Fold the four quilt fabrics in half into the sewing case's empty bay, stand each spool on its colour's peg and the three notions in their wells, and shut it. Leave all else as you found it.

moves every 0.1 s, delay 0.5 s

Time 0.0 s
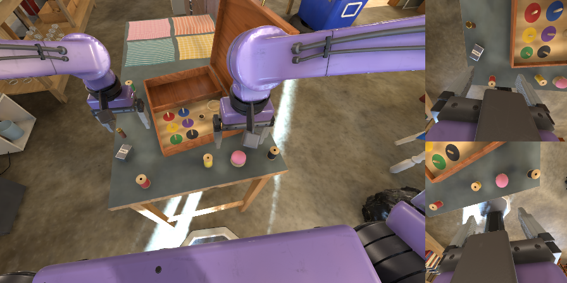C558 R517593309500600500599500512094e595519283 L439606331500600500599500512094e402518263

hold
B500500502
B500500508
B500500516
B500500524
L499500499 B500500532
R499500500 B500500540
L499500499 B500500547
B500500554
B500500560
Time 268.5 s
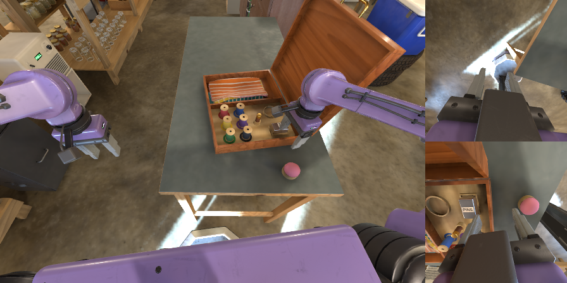C558 R567626333500600501530501405070e627565276 L427609310500600500599500514046e376539245

R502518474
R500517483
R499512492
R499507496
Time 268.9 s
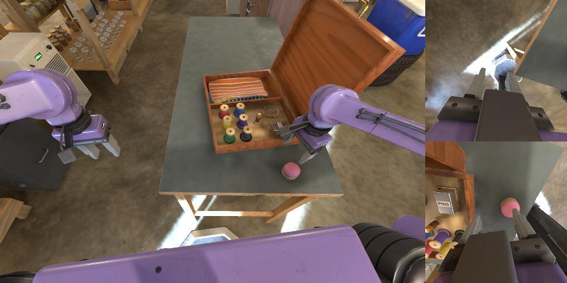C558 R568627320500600501543501410070e631570266 L427609310500600500599500514046e376539245

hold
hold
hold
R501503500
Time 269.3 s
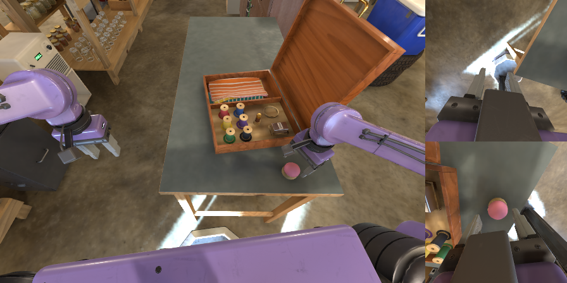C558 R569633312500600500548500412070e633574258 L427609310500600500599500514046e376539246

R501507500
R501512500
R500516500501500500500
R500518499
R500518499
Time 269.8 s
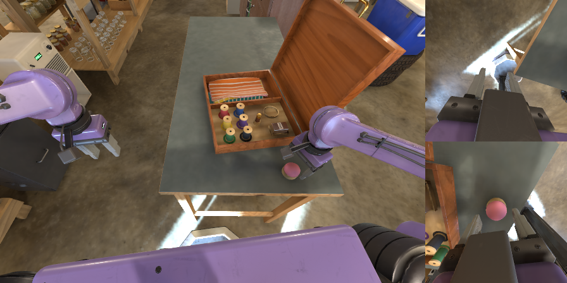C558 R569634311500600500548500412070e633575257 L427609310500600500599500514046e376539245

R500515499
R500512500
hold
hold
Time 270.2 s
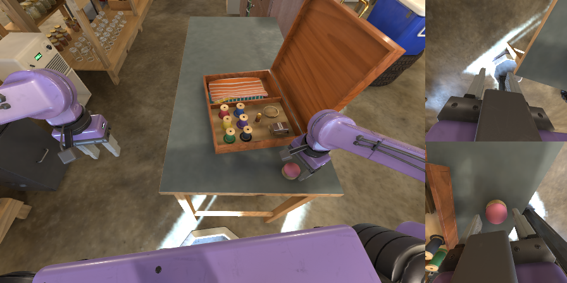C558 R569638311500600500548500412070e633575257 L427609310500600500599500514046e376539245

R500501500
hold
hold
R500500500499500500495
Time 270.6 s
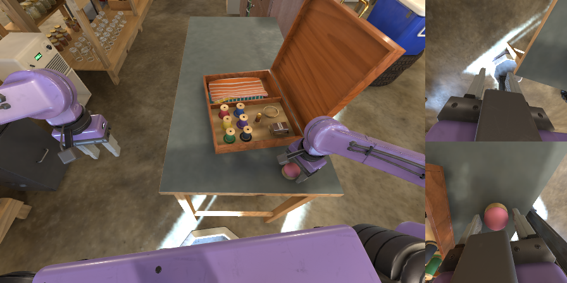C558 R569643311500600500548500412070e633575258 L427609310500600500599500514046e376539245

hold
R500500500499500500495
hold
R500500500500500500495
hold
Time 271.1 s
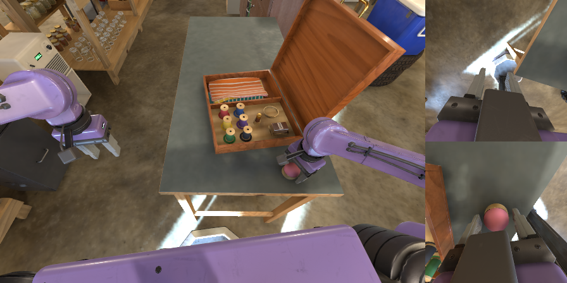C558 R569643311500600501548500412070e633575258 L427609310500600500599500514046e376539245

R500500500500500500495
hold
R500500500500500500495
hold
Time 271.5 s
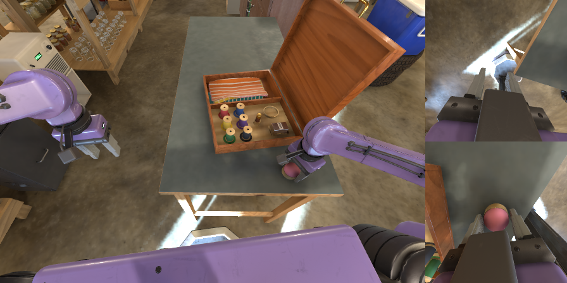C558 R569643311500600499548500412055e633575258 L427609310500600500599500514046e376539245

hold
R500492500
R499484500
R499472499
R499465500
R499463506
R498466515500502500500
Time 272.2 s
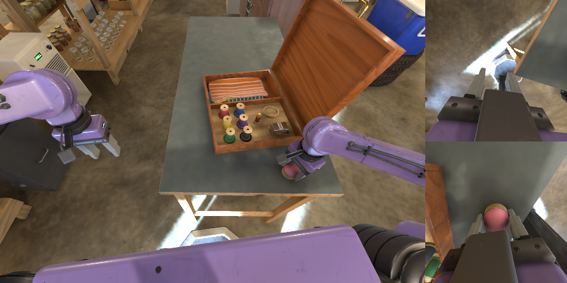C558 R569643311500600500548500412053e633575258 L427609310500600500599500514046e376539245

R497475526500505500500
R495484534500508500500
R494493540500509500500
R494497542501510500500e488485535
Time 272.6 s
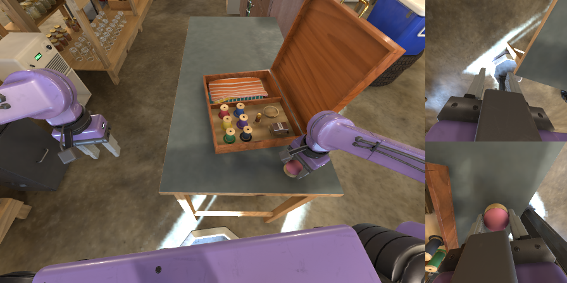C558 R569636311500600500548500412053e633575257 L427609310500600500599500514046e376539245

R494499543501510500500e487487533
R494500542501510500500e486490532
R494500543501509500500
R494500541501509500500
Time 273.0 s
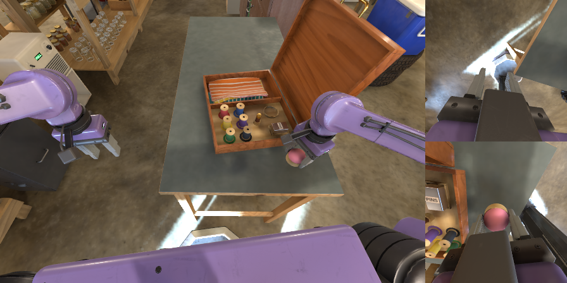C558 R568627317500600500544500410053e632571263 L427609310500600500599500514046e376539246

R495500535501508500500
R496500527501506500500
R498500516
R500500508
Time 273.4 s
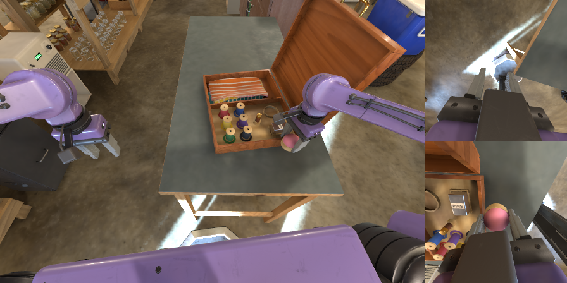C558 R566626331500600500534500406053e628566275 L427609310500600500599500514046e376539245

hold
hold
hold
hold
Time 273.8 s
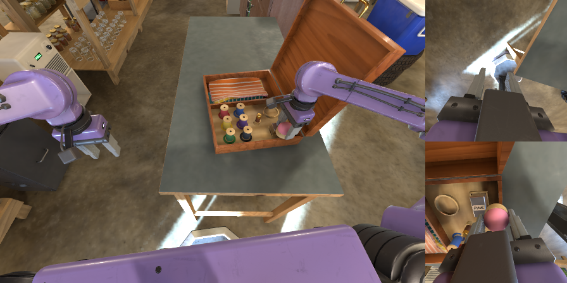C558 R564626343500600500525500403053e623563283 L427609310500600500599500514046e376539245

Re498494501
Re497485500
R499500500e494476501
Re493471500
Re491469500
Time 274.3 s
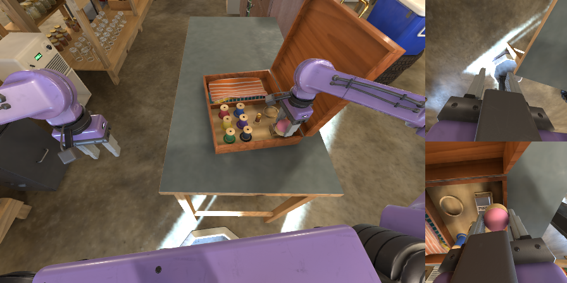C558 R564626345500600500524500403053e622563284 L427609310500600500599500514046e376539245

Re489466499
Re486464499
R501499500e483462499
Re481463500
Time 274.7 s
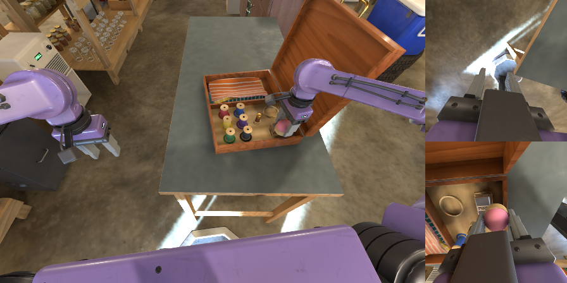C558 R564626345500600500524500403053e621559285 L427609310500600500599500514046e376539245

hold
R501499500
hold
hold
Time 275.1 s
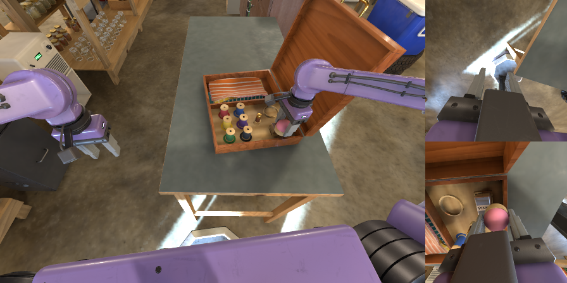C558 R564626345500600500524500403053e618548285 L427609310500600500599500514046e376539245

hold
hold
R499500507500501500500
R499500514500503500500
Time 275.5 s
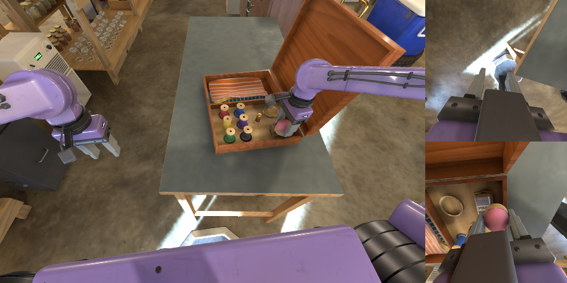C558 R564626345500600500524500403053e613539285 L427609310500600500599500514046e376539245

R499500525500504500500
R498500532500506500500
R498499537500506501500 L500500500
R498500537500506501500
R498500532500505501500
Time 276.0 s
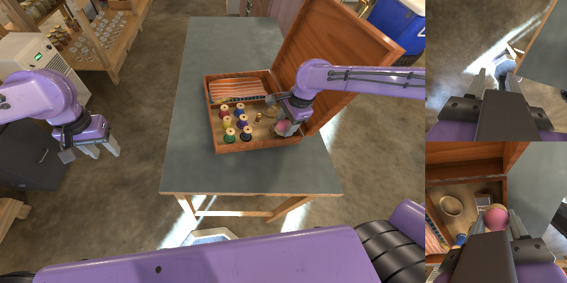C558 R564626345500600500524500403053e613539285 L427609310500600500599500514046e376539245

R498500524500504500500
R499499514
R499499507
hold
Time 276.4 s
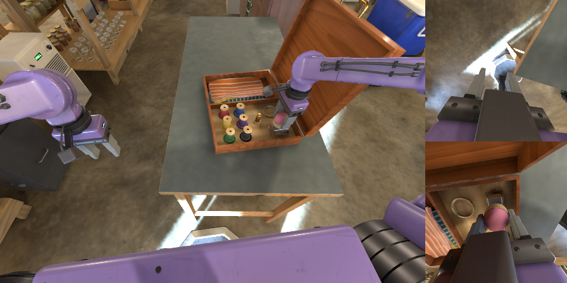C558 R564626354500600500518500402053e607538291 L427609310500600500599500514046e376539245

hold
hold
R500500504e501505502
R500501509e497505505
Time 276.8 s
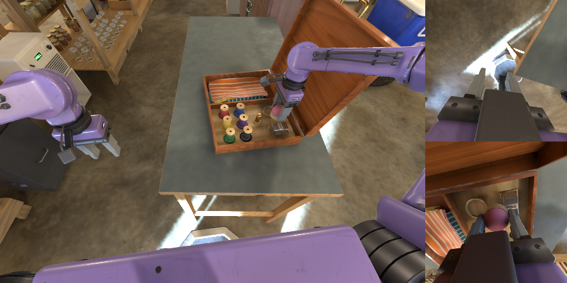C558 R563626363500600499513499401053e602539296 L427609310500600500599500514046e376539245

R500501515e493507509
R499502520501500500500
R499502523
R499504524
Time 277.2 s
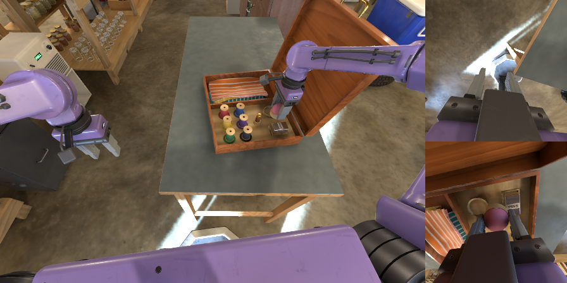C558 R563626364500600500513500401053e601539296 L427609310500600500599500514046e376539245

R499508521
R499512517
R499513511
R500512505
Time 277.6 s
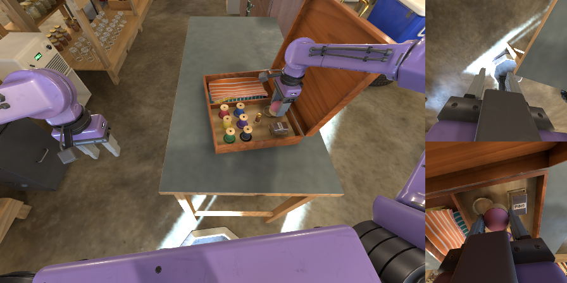C558 R563626369500600500513500401053e600541299 L427609310500600500599500514046e376539245

R500508502
hold
R500501500
hold
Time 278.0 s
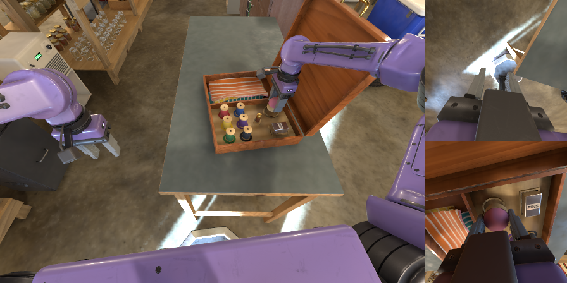C558 R563629375500600500513500401053e595544303 L427608310500600500599500514046e376539245

hold
hold
R499501500
R499502500
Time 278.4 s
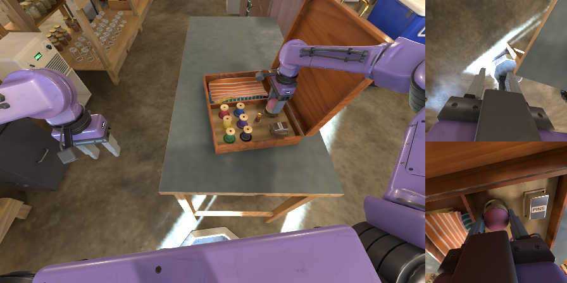C558 R563632376500600500513500401053e594545305 L427608310500600500599500514046e376539245

R499504500
R499505500
R500506500
R500506500
R500506500
R500506500
R500505500e501505502
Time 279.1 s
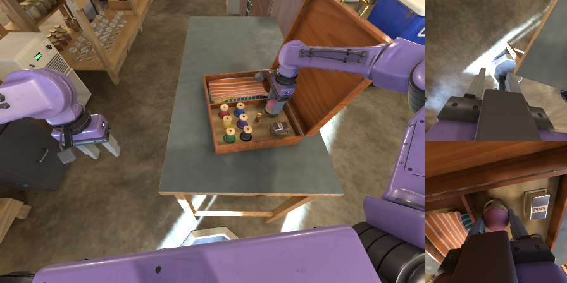C558 R562633376500600500513500401053e594546305 L427609310500600500599500514046e376539245

R500505500e502505501
R500505500
R500505500
R500505500
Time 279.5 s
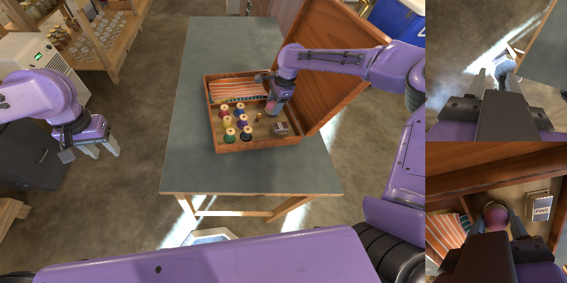C558 R562635376500600500513500401053e593546305 L427608310500600500599500514046e376539245

hold
hold
hold
R500500500500500500513
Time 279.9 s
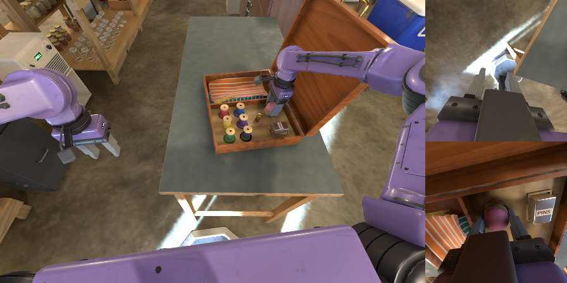C558 R562636376500600500513500401053e594548306 L427608310500600500599500514046e376539245

hold
hold
hold
hold
hold
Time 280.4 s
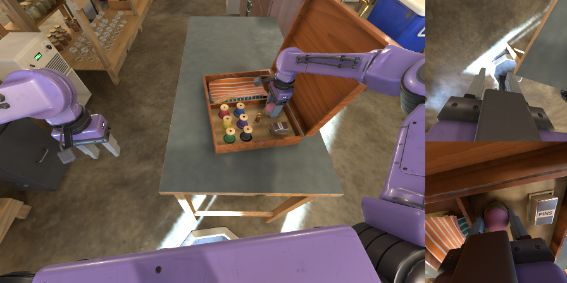C558 R562637377500600500513500401053e593548306 L427608310500600500599500514046e376539245

R500489499
R500478499
R500469500
R500468499
R500476500
hold
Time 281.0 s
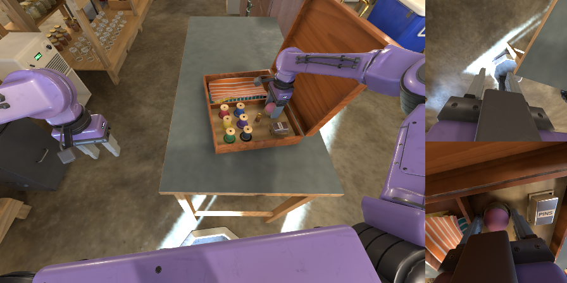C558 R562637377500600500513500401066e593548306 L427608310500600500599500514046e376539245

hold
hold
hold
hold
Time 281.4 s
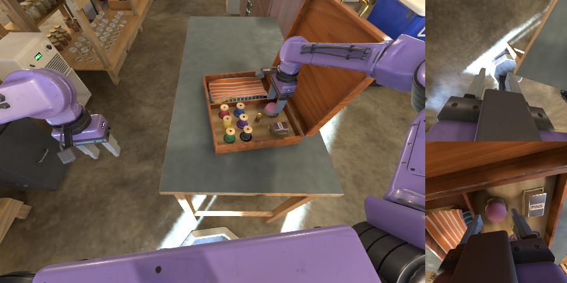C558 R562628376500600501513501401066e594544304 L427608310500600500599500514046e376539245

R498492497500497499495e503499498
R496484495500492499500
R494471492500486500495
R492463489500482500500
R491457488500479500495
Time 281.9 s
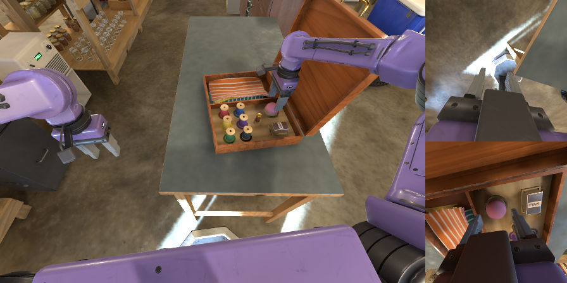C558 R562626376500600500513500401066e594543304 L427608310500600500599500514046e376539245

R490456487500478500500e506486488
R490456487499478500495e505488489
R490455487499478500500e504488489
R492454488499478499495e502488490
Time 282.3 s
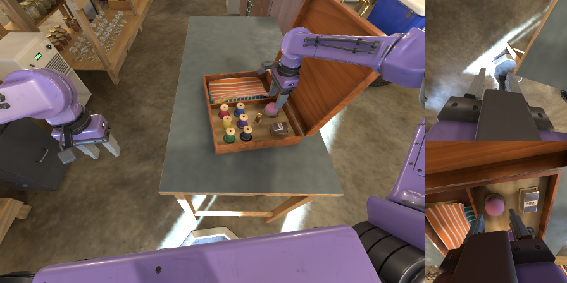C558 R562624376501600500518500402056e595542302 L427609310500600500599500514046e376539245

R494453490500478499500
R497455494502478499495
R500458498504479498500
R502461501506480497496
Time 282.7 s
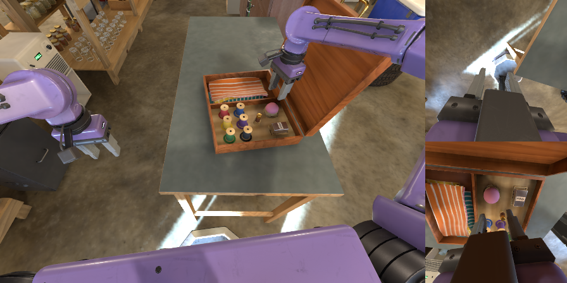C558 R558608371500600501543501410046e597537298 L427609310500600500599500514046e376539245

R504464503508480496500e505494491
R506464505509481496500e507497491
R507464506510481496500
R508463508510481497500
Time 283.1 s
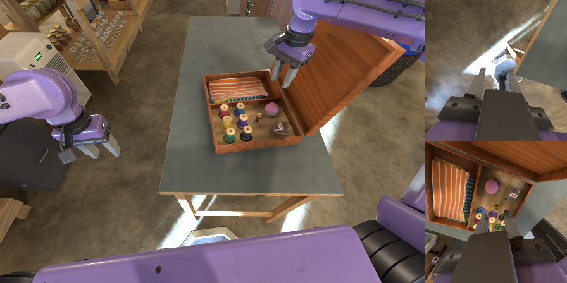C558 R556593368501600501564500423036e598533295 L427609310500600500599500514046e376539245

R508463508510480497500
R508463508510480496500
R508463508510481496500
R508462508510481496500e506500495
